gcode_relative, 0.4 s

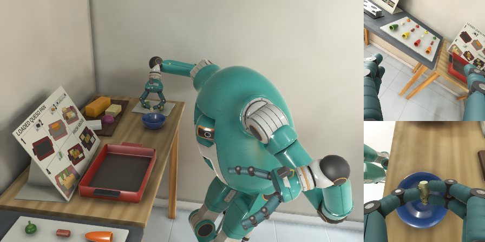R 217 -411 96, 29 58 -76, 90 -44 0, 10, tips 0 -14 130, 12 13 130, -12 13 130. L 271 476 254, 86 -35 -37, -19 -89 41, 126, tips 0 75 145, 12 -74 147, -12 -74 147. Base. Camera 699 1083 824, -35 -82 -45, -93 38 3

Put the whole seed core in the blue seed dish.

T1 G91 G1 X0.7 Y-0.4 Z-30.2 A0.0 B0.0 C0.0 S0.0
